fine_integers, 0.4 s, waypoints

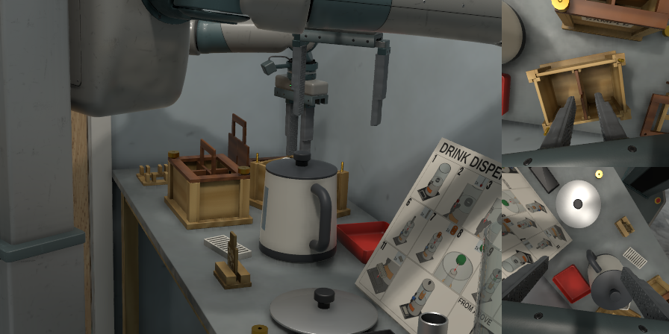R 406 -177 309, 0 0 -100, -35 94 0, 128. L 663 139 132, 0 0 -100, 12 99 0, 34. Base. Camera -662 -1063 597, 67 69 -27, 72 -69 3
40559,-17738,30880,-5523,30925,35,12800,66253,13938,13238,1952,31333,-15,3445,0,0,0

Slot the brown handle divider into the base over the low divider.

40568,-17717,30875,-5525,30926,20,12800,68067,19990,16656,8244,30385,16,3445,1,1,-4
